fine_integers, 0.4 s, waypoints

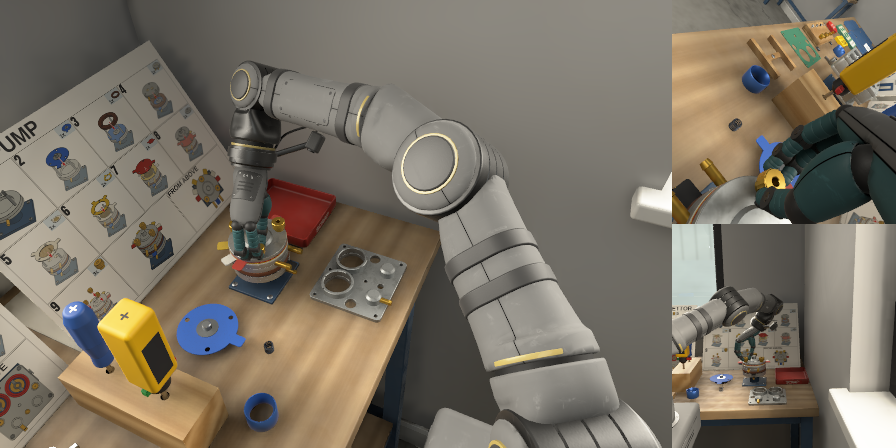R 478 -205 107, 1 -1 -100, -16 99 -1, 11, tips 13 28 104, 20 51 105, 5 51 105. Base. Camera 143 204 638, 33 -64 -69, -90 -43 -3
47802,-20499,10698,-2506,31222,-91,1086,1311,2788,10426,2035,5141,10540,519,5128,10534,0,0,0

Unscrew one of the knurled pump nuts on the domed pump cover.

47782,-20488,10664,-5365,30980,101,0,1214,4514,9800,1832,4120,10131,487,4312,10182,8,0,1
